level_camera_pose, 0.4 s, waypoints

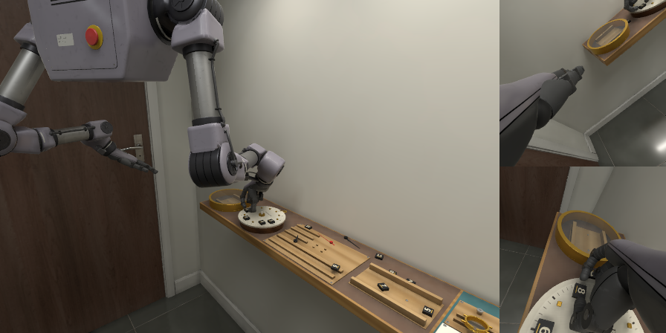R -8 438 938, -17 98 -12, -33 6 94, 15, tips 15 25 109, 23 65 110, 5 44 67, -12 42 59, -28 39 54. L -477 358 1040, 0 100 0, -83 0 -56, 29, tips 56 -104 75, 30 -143 96, 5 -153 102, -20 -145 97, -44 -123 85. Base. Camera 466, 0 28 96, 100 0 0
R498610485483598488467506594015t500500500i500500500m500500500r500500500l500500500 L381589510500600500417500444029t500500500i500500500m500500500r500500500l500500500 B500500500

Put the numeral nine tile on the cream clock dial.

R498609485483598488467506594016i500502500m500500507r500499506l500499506
